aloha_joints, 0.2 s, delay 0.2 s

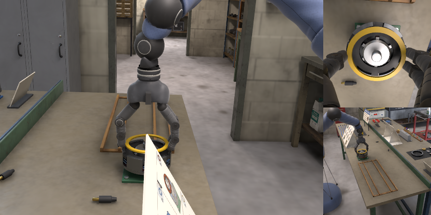R joints -37 137 36 125 -60 22 -21, 619 -320 97, -1 -1 -100, -100 -1 1, 114, tips 0 -71 177, 15 65 178, -15 65 178. Torso joints 576. Base. Camera 611 562 489, -3 -95 -32, -100 2 4
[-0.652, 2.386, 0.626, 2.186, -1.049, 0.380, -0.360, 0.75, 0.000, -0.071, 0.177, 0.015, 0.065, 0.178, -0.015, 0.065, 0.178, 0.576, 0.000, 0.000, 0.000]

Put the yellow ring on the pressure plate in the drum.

[-0.655, 2.383, 0.624, 2.186, -1.045, 0.377, -0.361, 0.65, 0.000, -0.064, 0.178, 0.015, 0.060, 0.179, -0.015, 0.059, 0.179, 0.576, 0.000, 0.000, 0.000]
